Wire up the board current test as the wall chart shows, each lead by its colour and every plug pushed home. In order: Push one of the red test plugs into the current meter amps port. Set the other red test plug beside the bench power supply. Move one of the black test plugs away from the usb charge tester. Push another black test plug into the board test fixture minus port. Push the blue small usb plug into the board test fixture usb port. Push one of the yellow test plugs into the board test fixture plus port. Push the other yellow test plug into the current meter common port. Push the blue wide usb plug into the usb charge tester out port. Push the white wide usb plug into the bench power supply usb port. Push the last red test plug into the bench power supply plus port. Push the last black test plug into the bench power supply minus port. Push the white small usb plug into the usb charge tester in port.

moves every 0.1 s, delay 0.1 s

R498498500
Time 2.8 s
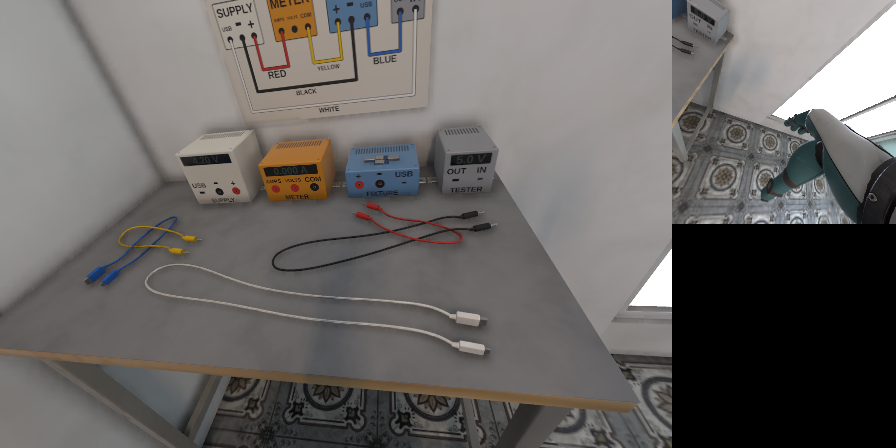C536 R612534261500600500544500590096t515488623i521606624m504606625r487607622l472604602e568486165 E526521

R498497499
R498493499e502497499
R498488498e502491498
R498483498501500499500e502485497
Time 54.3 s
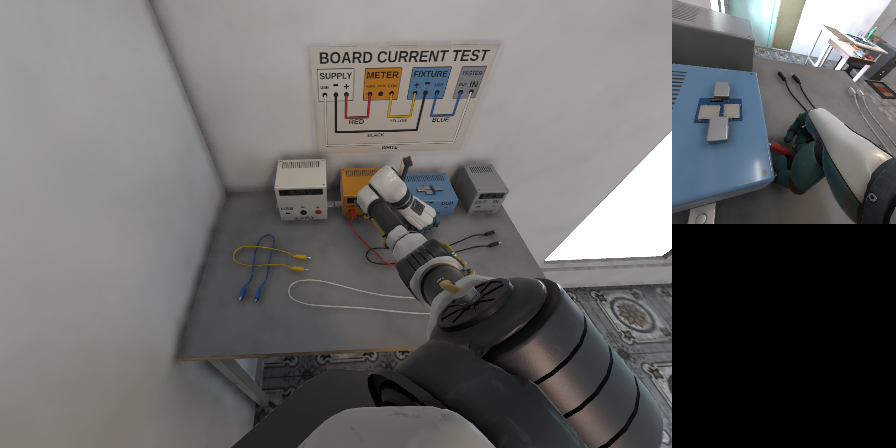C549 R565671398517595527586500449012t517528607i517566608m507543574r490540566l478539560e540612318 E460549

R500504498
hold
hold
Rt499505500i500495500
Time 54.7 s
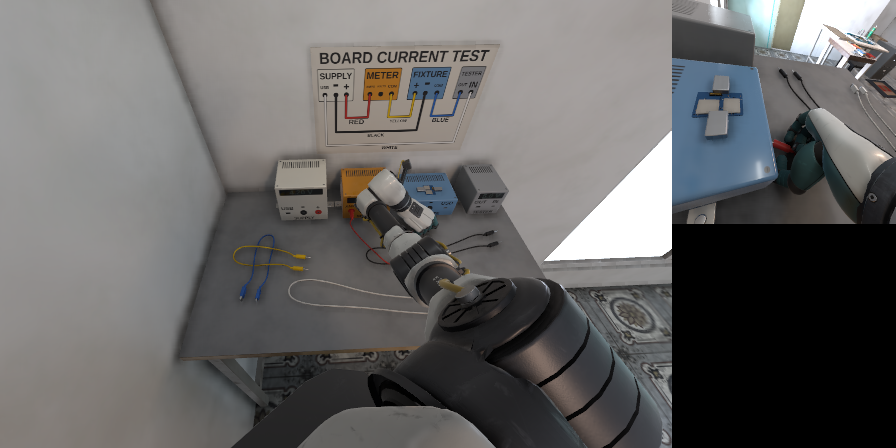C549 R565673398517594528586500449012t518528606i518566608m507543574r490540566l478539560e538612319 E460549

Rt500505500
hold
Ri501495500
hold
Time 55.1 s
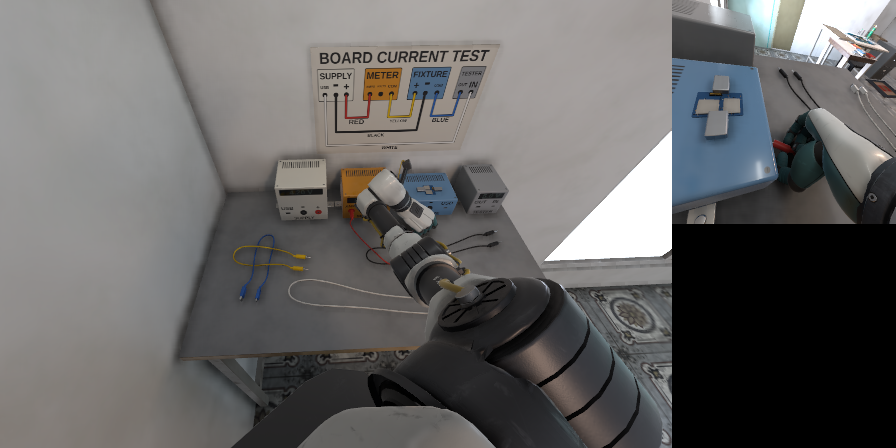C549 R565673398517594528586500449005t518533606i518561607m507543574r490540566l478539560e538612319 E460549

Rt499501501i500496501
Rt499502501i500496501
Rt500499500i499500500
Rt500502498i501497498m500500499r500500499l501501499
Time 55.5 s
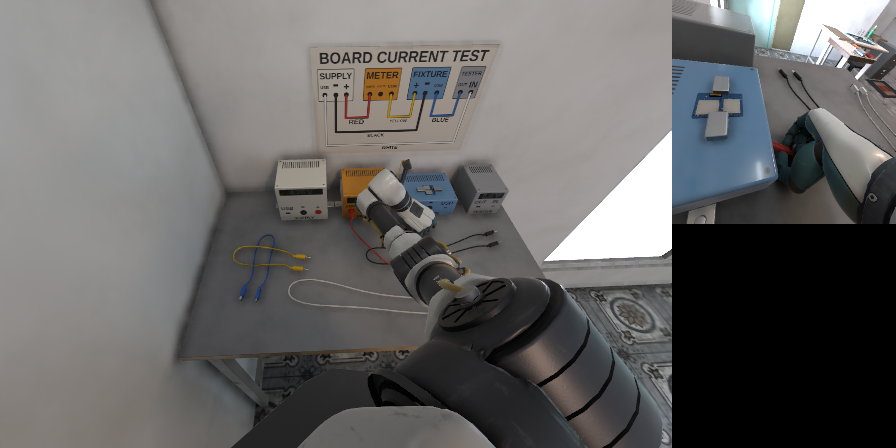C549 R565673398517594528586500449002t518534607i518557608m507543574r490540566l478539560e538612319 E460549

Rt500506497i501494496m500500497r500500497l501500497
Rt501509496i502492496
R499496499m500500497r500500497l501500497
R499491498t501509496i502491496m500500497r500500497l501500497
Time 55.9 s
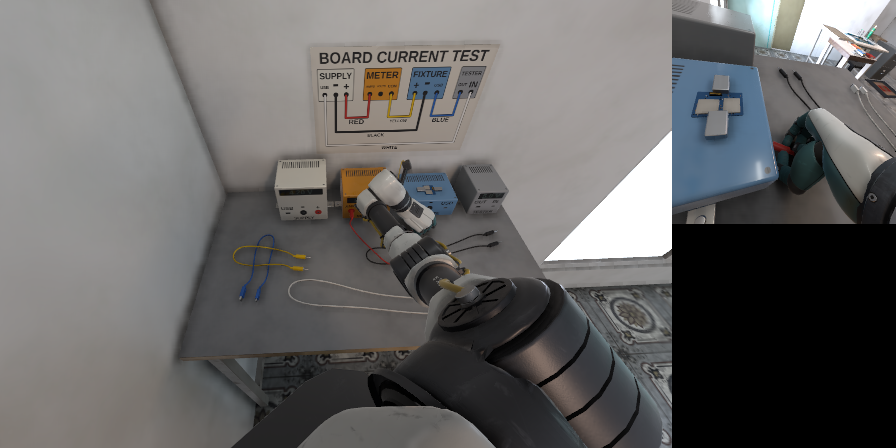C549 R565673398517594528586500449000t518535605i519556607m507544571r490540563l479539557e538612319 E460549

R496479498500498500500t500508497i500493497m500500497
R490470495501495500500t500504498i499496498m500500497r500500497l500500498
R477469491504490500500t500503499i499497499m500500497r500501497l500500498
R466473486506486499500t501505498i501495498m500500497l500500498
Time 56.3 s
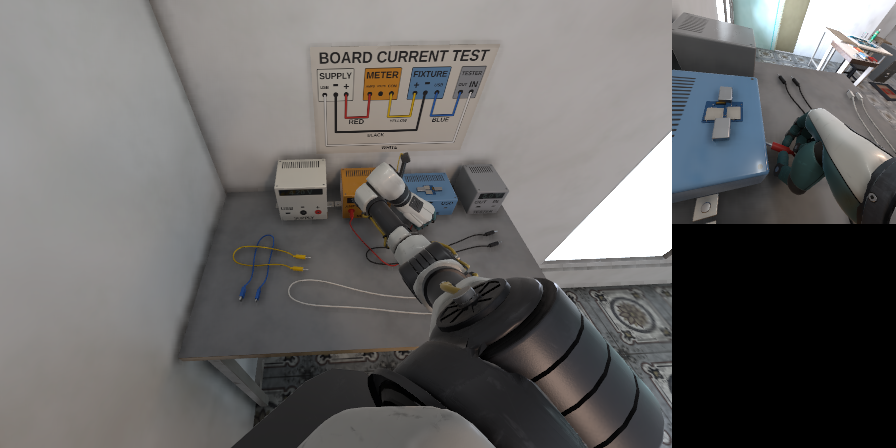C549 R562665397515594530588500453000t518535606i519556607m507544567r490540560l479539554e542613316 E460549

R457476484505483498500t501506497i501494497m500500497r500501498l500501498
R451477485503482496500t501507497i501492496r500501498
R447480487501483495500t501508496i502492495m500501498
R445484488499484495500t501509496i502491495r500501499l500501499
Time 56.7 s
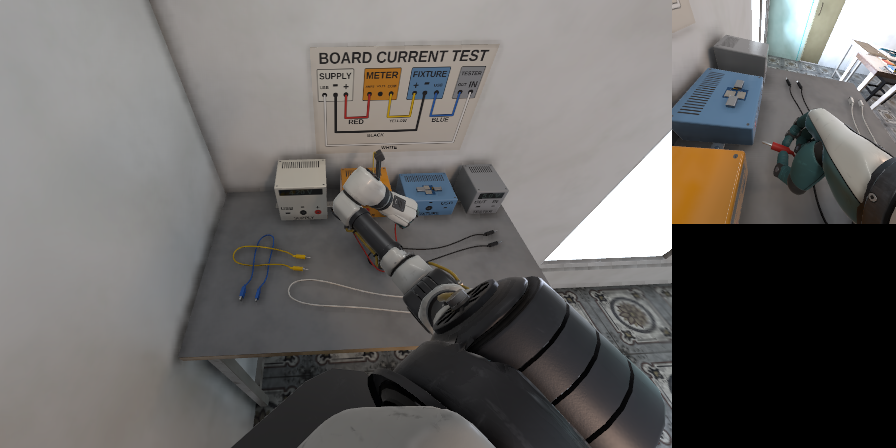C549 R544655392511592539597499476000t518535606i519556608m507544564r490541557l479540552e543620306 E460549

R444487490497483496500r499501499
R444491491496482496500t501510495i501491495l500501499
R444497491495482497500t501509496i501492496r499502499l500501499
R446503491494482498500t501508497i501493497
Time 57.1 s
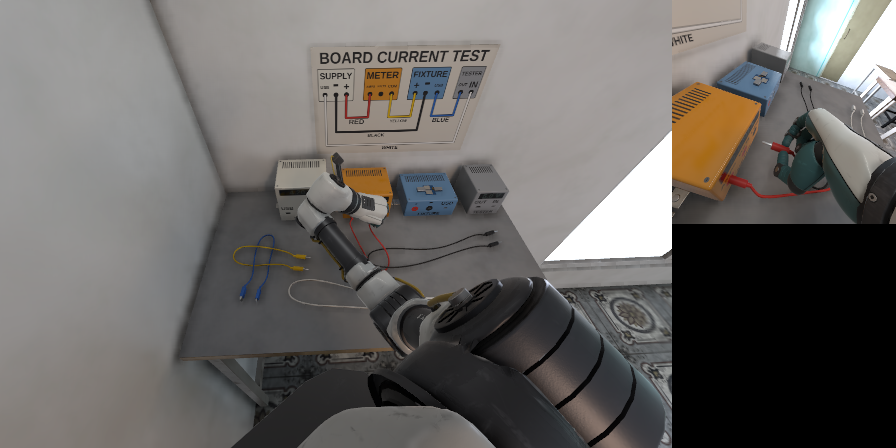C549 R521651388507593537600492500000t518535606i519556607m507545563r490542556l478541551e529625301 E460549

R453510493495481500500t501505498i501496498m500501499
R460516495496480502500
R471525496497481504500i501495498
R482529497499482506500t501506497i501494497
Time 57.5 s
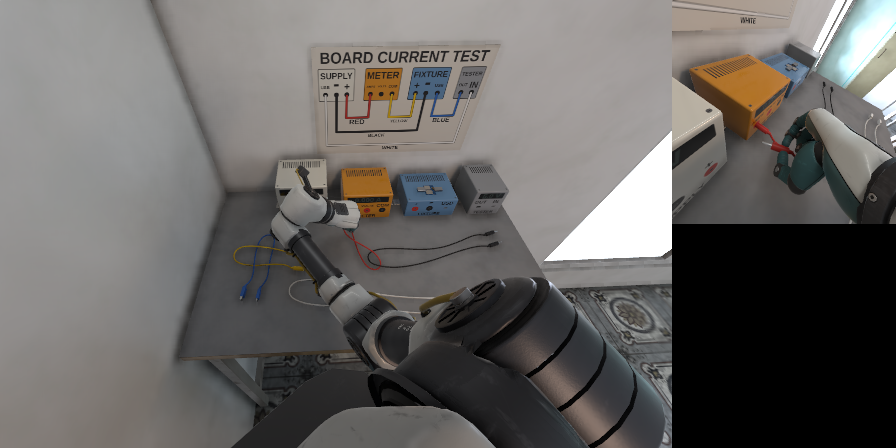C549 R503656386498595530596494527001t518535606i519556608m507546562r489543555l478542551e517627295 E460549

R489527497500486506500t501507496i501493496
R493522497501490504500t501508496i501492495
R495516497501494502500t501507497i501493496
R496512498t501504498i501495498
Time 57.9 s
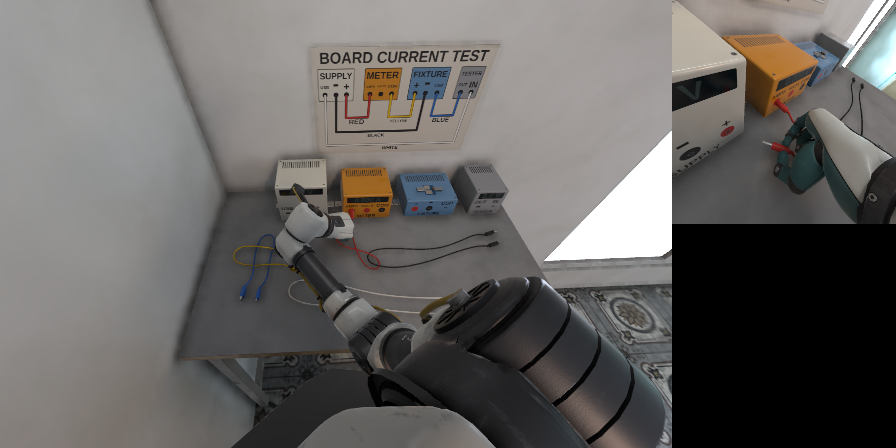C549 R497668386486595529590500544001t518535606i519556608m507546562r489543556l478542551e518630290 E460549

R498510498
R499510499
R500506499
hold
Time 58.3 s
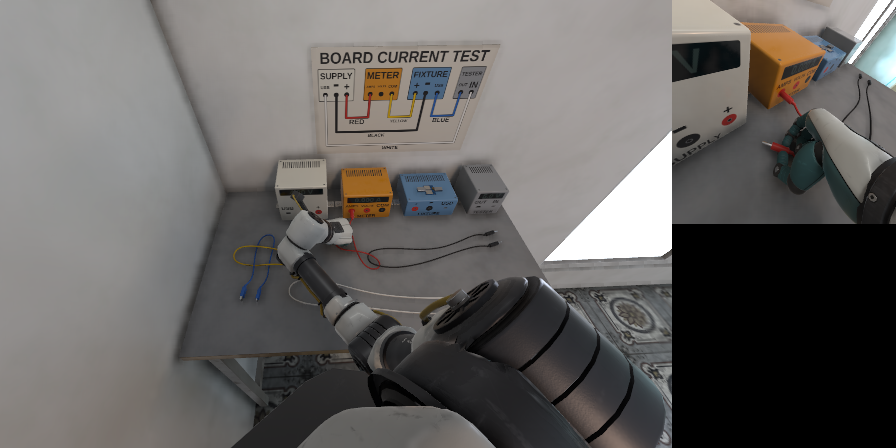C549 R497672386486595529589500545001t518535606i519556608m507546562r489543556l478542551e519630289 E460549

hold
Rt500504499i500496498
Rt500501499i500498499
Rt500499500i500501500
R500499499t500497501i500503500
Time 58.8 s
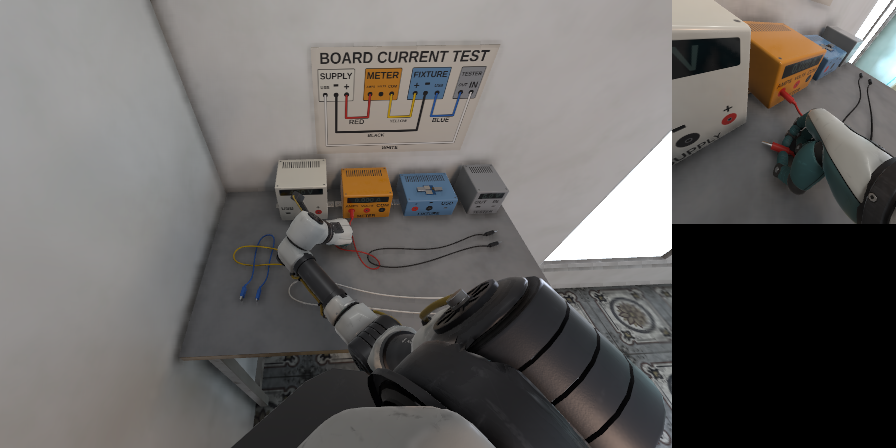C549 R497672386486595529589500545002t518534606i518556608m507546562r489543556l478542551e518630289 E460549

Rt500495501i500505500
Rt500492500i499509499m500499505r500499502l500499501
Rt499493500m500498507r500498506l501498505
Rt499494500i499504499m500499508r500498504l501499504
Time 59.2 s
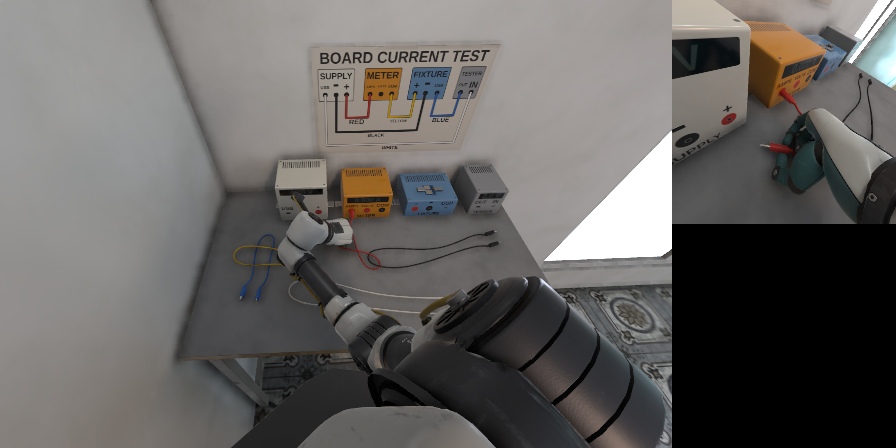C549 R497673386486595529589500545009t518530606i518562608m507545563r489543556l478541551e518630289 E460549

R499497499i500501500m500499507r500498506l501499506
R499486499r500499505
R499471499t500501500r500499505l500499504
R500459500t500505500m500500501r500500502l500500502
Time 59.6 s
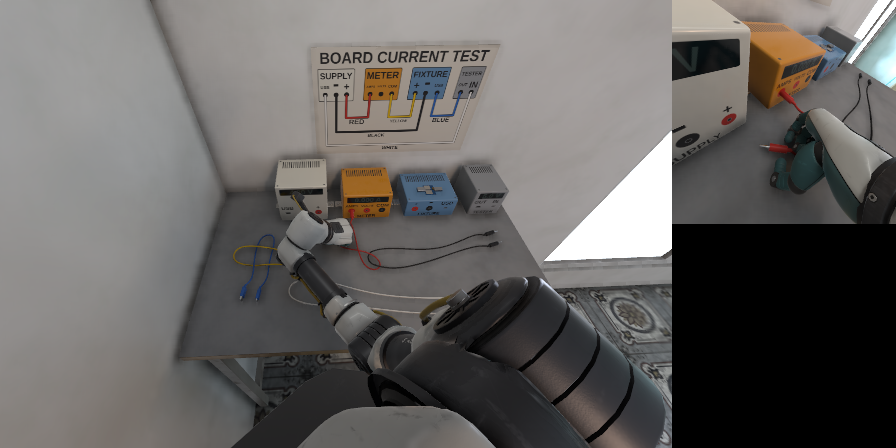C549 R497671385486595529589500545016t517524606i518566607m507543573r490540563l478539557e518630289 E460549

R500455499r500500501
R500462499i500499500
R499472499
R499484499
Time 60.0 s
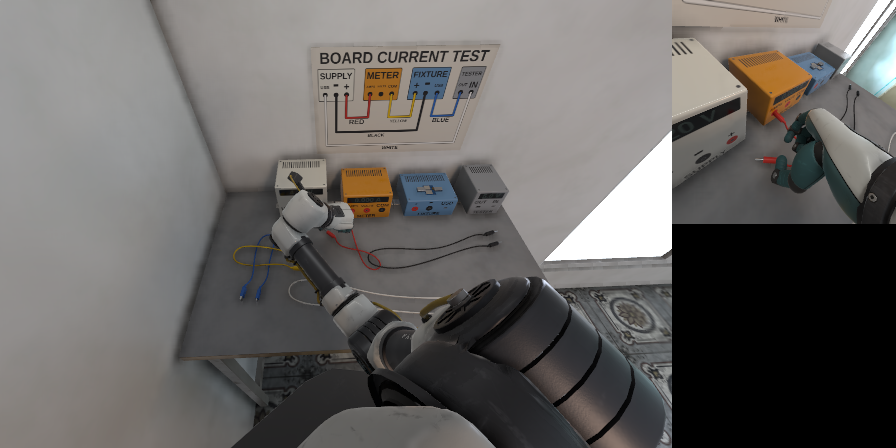C549 R497655386485595529589500545011t517528606i518566607m507543574r490540565l478539559e518629291 E460549

hold
R500498499
hold
hold
B499499497
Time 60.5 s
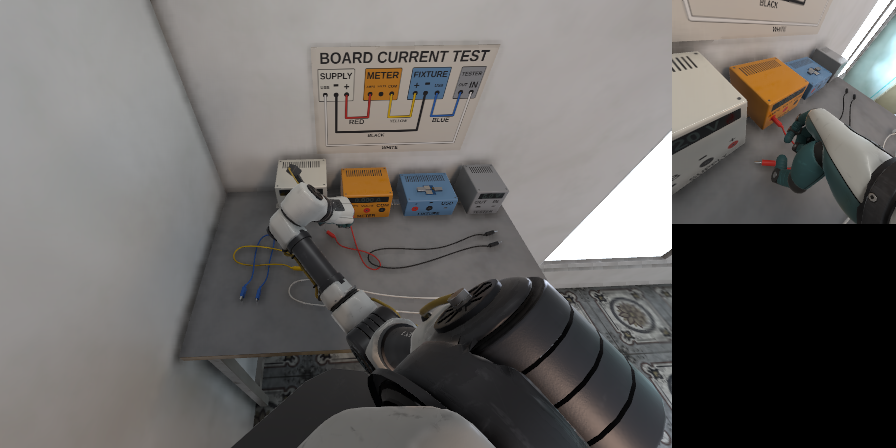C549 R497651386486595529589500545010t517529606i518565607m507543574r490540566l478539559e518629292 E460549

B494495486
B488489469
B482483453
B477479441
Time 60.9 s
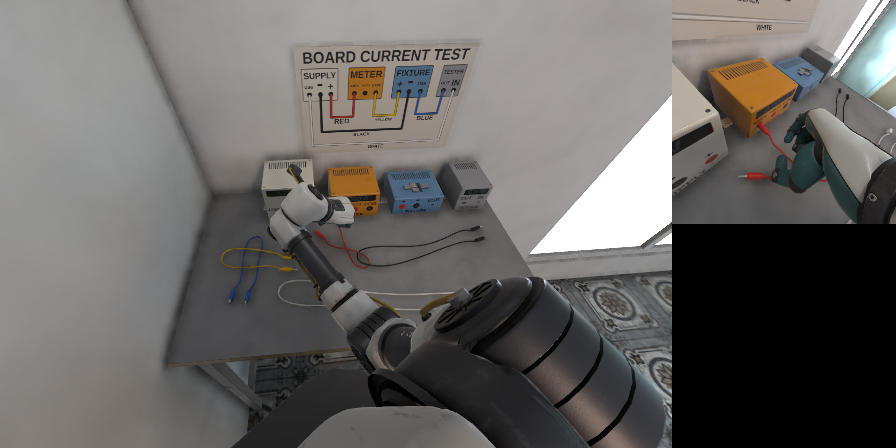C549 R498651385486595529589499545010t517529606i518565607m507543574r490540566l478539559e518629292 E460549

B473476433
B472476432
B474478435
B477480442
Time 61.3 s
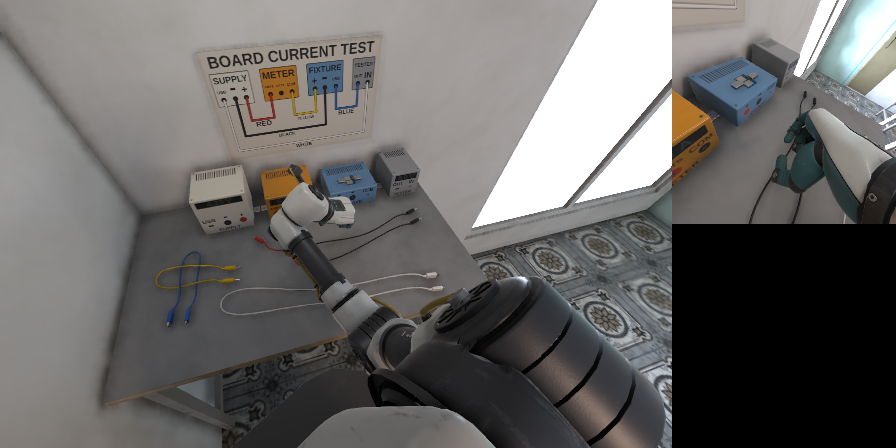C549 R497651385485595529589500545010t517529606i518565607m507543574r490540566l478539559e514629292 E460549

B482484455
B489490471
B495496487
hold
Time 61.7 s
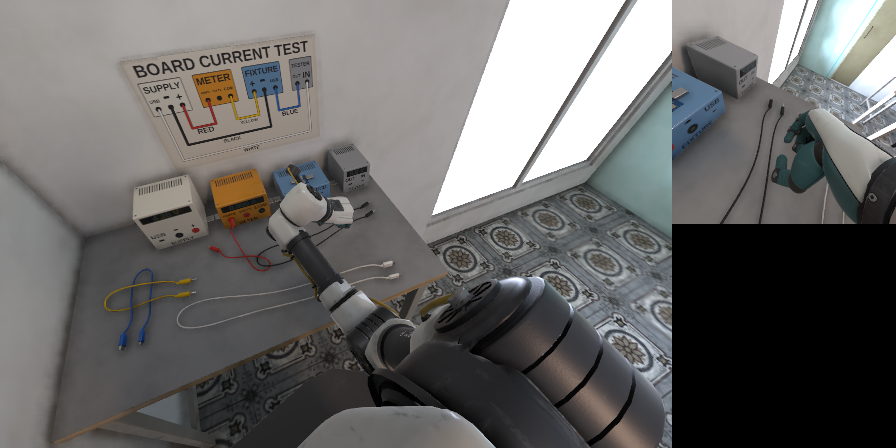C549 R496651385485595529589500545010t517529606i518565607m507543574r490540566l478539559e515629292 E460549

hold
hold
hold
hold
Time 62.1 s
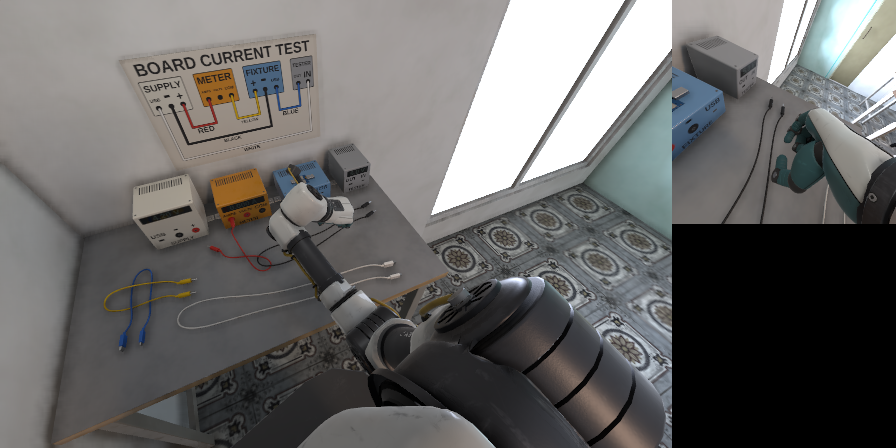C549 R497651385486595529589500545010t517529606i518565607m507543574r490540566l478539559e518629292 E460549

hold
hold
hold
R506500504499492499500
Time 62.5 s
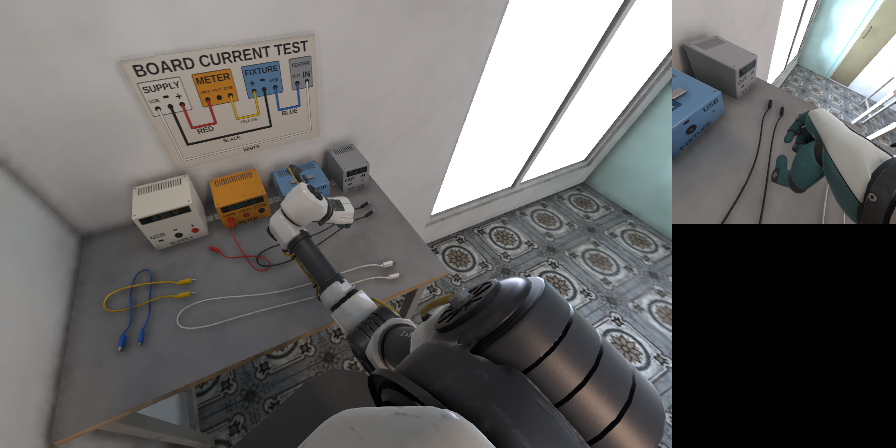C549 R497651386486595529589500545010t517529606i518565607m507543574r490540566l478539559e518629292 E460549

R514502511497482498500t500501499i500498499l501500500
R521504516496475497500t500501500i500499500
R523504518496471497500t500502499i500497499
R524505518497469496500t500499501i500501501
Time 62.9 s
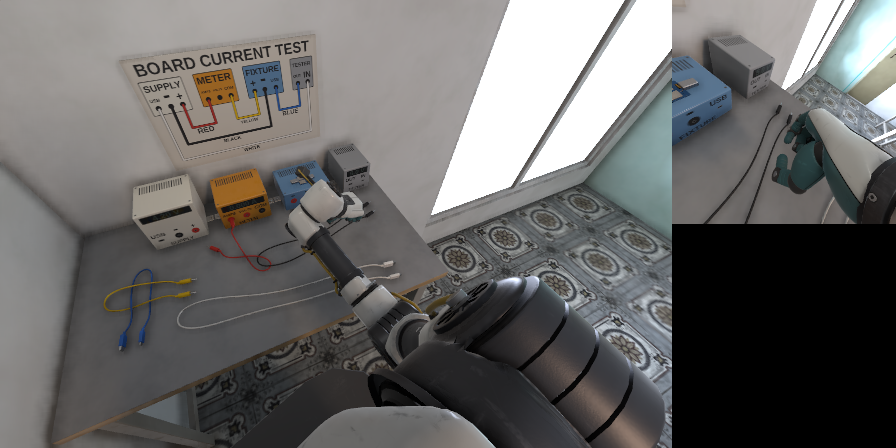C549 R503653390482596520575500567009t517530606i518564607m507543574r490540566l479539559e527629294 E460549

R523504519497469496500t500500501i500500501
R522504519497469496500
R522504519498469495500
R523505518499469495500
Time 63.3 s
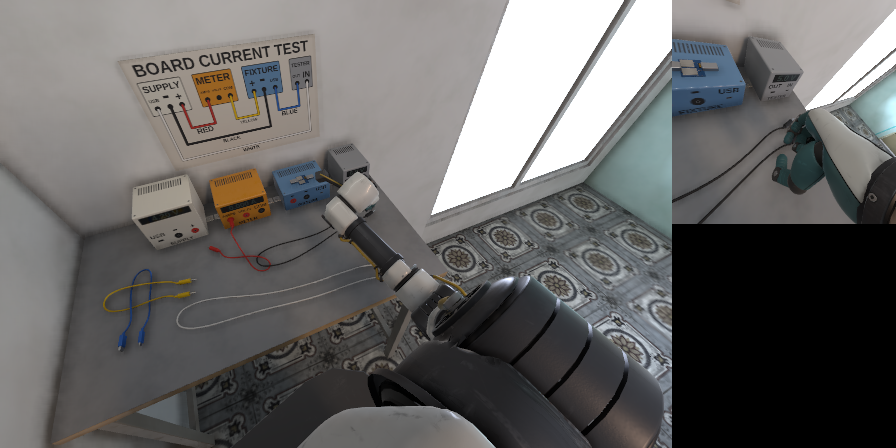C549 R512656398482598507538500592009t517530607i518564608m507543574r490540566l479539559e547624300 E460549

R523505518499469495500
R524505519500469494500
R523504519501469494500
R522504518501469495500
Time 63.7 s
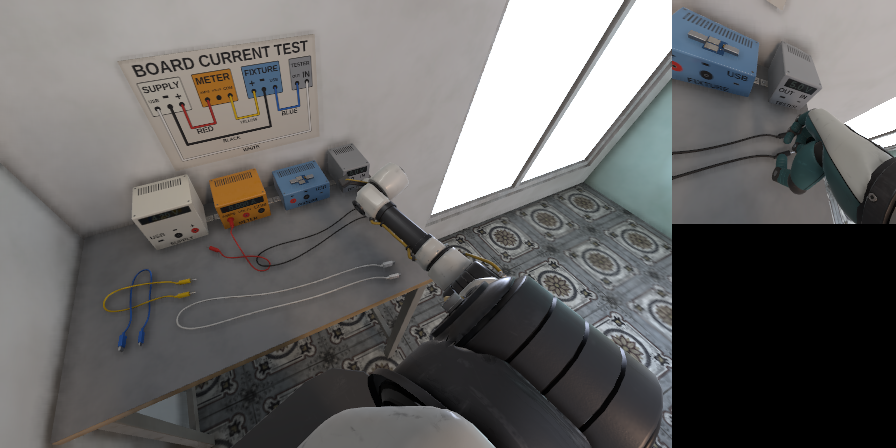C549 R522659405489599499495500600009t517530607i518564608m507543574r490540566l479539559e560615306 E460549

R522504518502470495500
R522505517502470495500
R520505516503472495500
R515502512503478497500
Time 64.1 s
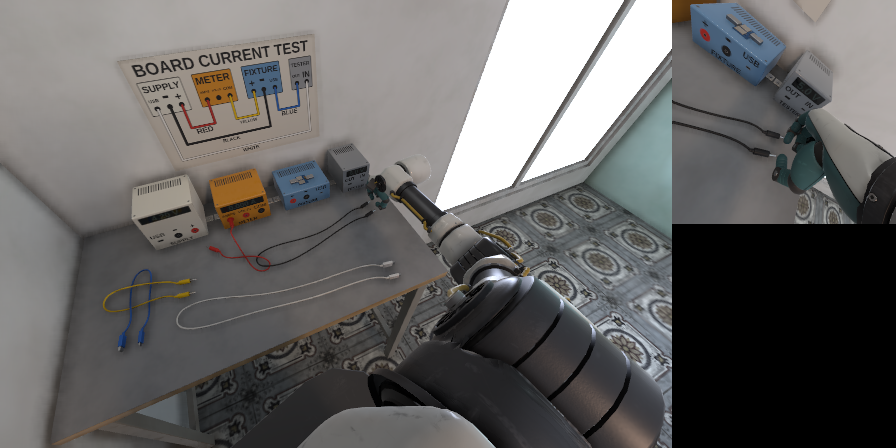C549 R532662413497600498454501589009t517530607i518564608m507543574r490540566l479539559e563607313 E460549

R510501507502484498500
R505499503501491499500
hold
R500498498
